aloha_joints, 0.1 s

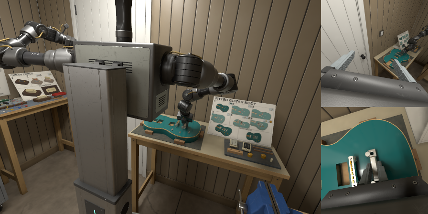R joints 78 27 -114 105 -52 -48 -23, 553 -181 928, 53 2 -85, 3 -100 0, 17. L joints 95 115 -57 113 -49 47 -106, 345 529 1435, 75 -59 -29, -66 -71 -25, 110. Torso joints 881. Base. Camera -499 -392 1422, 88 35 -33, 39 -92 6
[1.663, 2.014, -0.990, 1.965, -0.857, 0.814, -1.850, 1.00, 1.367, 0.475, -1.987, 1.829, -0.901, -0.831, -0.398, 0.16, 0.881, 0.000, 0.000, 0.000]

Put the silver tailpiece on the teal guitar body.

[1.663, 2.014, -0.989, 1.965, -0.857, 0.814, -1.849, 1.00, 1.364, 0.470, -1.986, 1.827, -0.902, -0.835, -0.395, 0.07, 0.881, 0.000, 0.000, 0.000]
